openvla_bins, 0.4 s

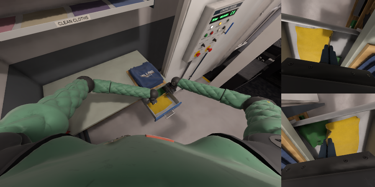R 283 -10 1029, -18 47 86, 52 79 -32, 2. L 107 80 965, 2 35 94, -52 -80 31, 2. Base. Head 0 58. Camera 1665, 0 -52 -85

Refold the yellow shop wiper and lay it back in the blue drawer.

142 150 128 120 136 123 7 143 152 127 115 133 125 7 128 128 128 128 128
